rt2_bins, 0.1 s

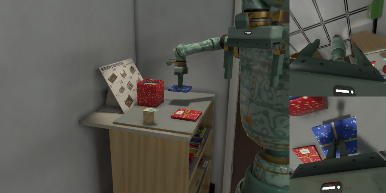R 308 -544 126, 1 0 -100, -51 -86 0, 12. L 378 379 368, 1 0 -100, 50 -86 0, 110. Base. Camera 700 948 502, -11 -95 -28, -99 12 -3

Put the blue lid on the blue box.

0 133 127 144 128 128 128 255 128 128 128 128 128 128 0 128 128 128
